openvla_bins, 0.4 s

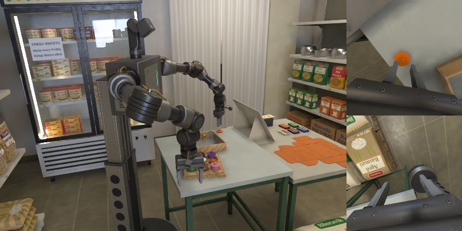R 72 278 1085, 5 95 32, -99 9 -10, 80. L 364 70 2015, 5 95 31, -49 29 -82, 32. Camera 786, -5 -95 -31

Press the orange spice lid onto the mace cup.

128 128 128 128 128 128 186 129 135 135 128 128 128 75
